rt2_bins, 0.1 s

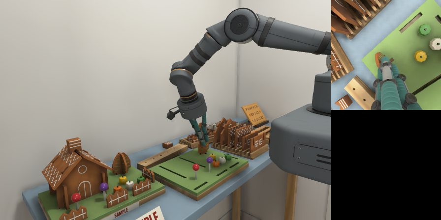R 519 -117 82, 1 -41 -91, -100 -1 0, 12. Base. Camera -9 572 381, 72 -66 -19, -68 -73 -4

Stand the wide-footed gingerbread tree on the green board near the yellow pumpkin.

0 128 128 129 128 128 128 239 128 128 128
